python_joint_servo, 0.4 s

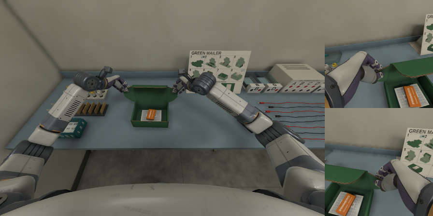R joints 48 36 -53 106 38 -62 77, 609 -64 182, 9 56 -82, 99 -15 1, 0, tips 15 39 124, 22 52 124, 4 52 125, -12 51 122, -28 50 109. L joints 35 43 -27 101 56 -62 47, 618 201 183, 6 -57 -82, -100 -10 0, 0, tips 16 -38 124, 23 -51 126, 4 -51 124, -13 -49 123, -27 -49 110. Torso joints 732. Base. Head 0 52. Camera 126 0 636, 62 0 -79, 0 -100 0
right.servo_j([0.845, 0.623, -0.916, 1.844, 0.661, -1.088, 1.345])
right.gripper.move(0.000)
right.move_thumb(0.015, 0.039, 0.124)
right.move_index(0.022, 0.052, 0.124)
right.move_middle(0.004, 0.052, 0.125)
right.move_ring(-0.012, 0.051, 0.122)
right.move_little(-0.028, 0.050, 0.109)
left.servo_j([0.604, 0.746, -0.479, 1.762, 0.974, -1.081, 0.824])
left.gripper.move(0.000)
left.move_thumb(0.016, -0.038, 0.124)
left.move_index(0.023, -0.051, 0.126)
left.move_middle(0.004, -0.051, 0.124)
left.move_ring(-0.013, -0.049, 0.123)
left.move_little(-0.027, -0.049, 0.110)
torso.move(0.732)
base.move(0.000, 0.000, 0.000)
head.move(-0.001, 0.906)

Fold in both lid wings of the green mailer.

right.servo_j([0.787, 0.522, -0.917, 1.951, 0.327, -1.379, 1.703])
right.move_thumb(0.017, 0.062, 0.114)
right.move_index(0.020, 0.042, 0.120)
right.move_middle(0.004, 0.046, 0.122)
right.move_ring(-0.011, 0.046, 0.119)
left.servo_j([0.524, 0.699, -0.470, 1.939, 0.588, -1.213, 1.262])
left.move_thumb(0.017, -0.061, 0.114)
left.move_index(0.020, -0.036, 0.120)
left.move_middle(0.004, -0.048, 0.122)
left.move_ring(-0.012, -0.044, 0.120)
head.move(-0.003, 0.907)
